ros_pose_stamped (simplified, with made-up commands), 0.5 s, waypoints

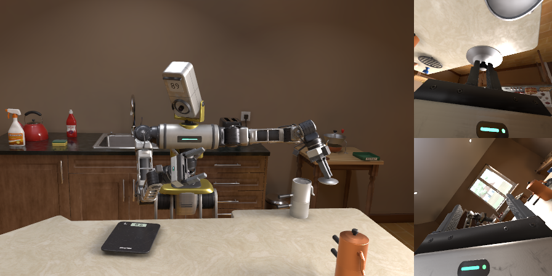R 541 9 291, 38 82 43, 76 0 -66, 100. L 461 544 214, 35 38 -86, -74 68 0, 16. Base. Camera 1779 -145 661, -97 13 -22, 13 99 4
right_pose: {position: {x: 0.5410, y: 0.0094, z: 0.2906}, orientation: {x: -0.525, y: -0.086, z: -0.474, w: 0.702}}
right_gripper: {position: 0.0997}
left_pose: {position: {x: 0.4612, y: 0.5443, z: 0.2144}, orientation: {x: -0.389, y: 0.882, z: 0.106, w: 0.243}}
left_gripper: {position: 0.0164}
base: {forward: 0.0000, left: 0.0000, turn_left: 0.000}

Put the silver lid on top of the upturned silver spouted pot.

right_pose: {position: {x: 0.5410, y: 0.0093, z: 0.2906}, orientation: {x: -0.525, y: -0.086, z: -0.474, w: 0.702}}
left_pose: {position: {x: 0.4172, y: 0.5006, z: 0.2191}, orientation: {x: -0.308, y: 0.915, z: 0.082, w: 0.249}}
left_gripper: {position: 0.0008}
